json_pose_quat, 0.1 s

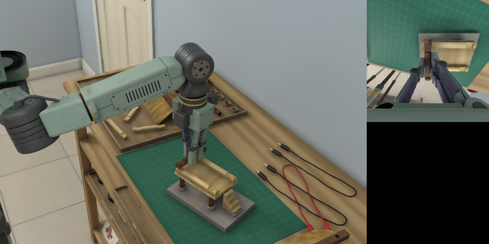R 579 -406 114, 0 0 -100, 32 -95 0, 13. Base. Camera 159 -1139 779, 39 73 -56, 88 -47 1
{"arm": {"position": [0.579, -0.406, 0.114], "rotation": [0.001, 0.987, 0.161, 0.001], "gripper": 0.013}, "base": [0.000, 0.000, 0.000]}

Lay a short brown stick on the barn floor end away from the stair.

{"arm": {"position": [0.579, -0.406, 0.112], "gripper": 0.000}}
